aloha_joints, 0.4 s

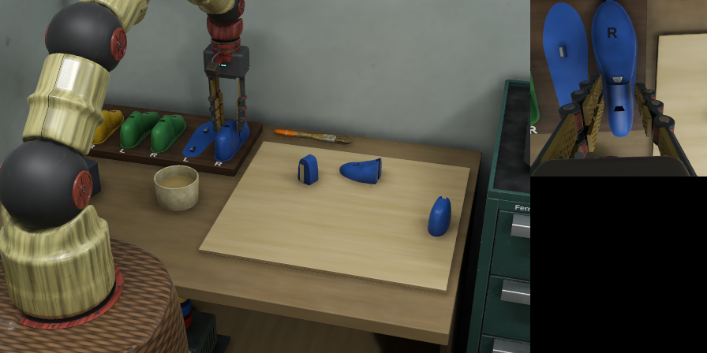R joints 2 48 19 58 0 54 -1, 788 -19 867, 0 0 -100, -2 -100 0, 38. Torso joints 228. Base. Camera -885 -600 1822, 81 24 -53, 27 -96 -2
[0.028, 0.843, 0.331, 1.016, 0.007, 0.942, -0.015, 0.29, 0.228, 0.000, 0.000, 0.000]

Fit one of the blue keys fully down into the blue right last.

[0.027, 0.849, 0.306, 0.990, 0.005, 0.989, -0.022, 0.29, 0.228, 0.000, 0.000, 0.000]
